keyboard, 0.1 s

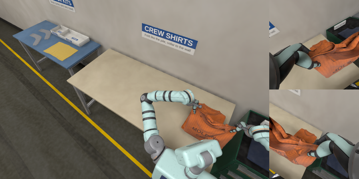R 559 888 404, -40 91 9, 58 17 79, 4, tips 13 26 106, 18 43 106, 7 43 105. L 373 889 539, 21 92 -35, -58 -17 -80, 2, tips 12 -27 106, 18 -41 105, 4 -43 106. Base. Camera 1317, -2 77 64, 100 3 0

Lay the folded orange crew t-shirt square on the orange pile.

R> a1 f5 w2 x4 L> a1 f5 w2 x2
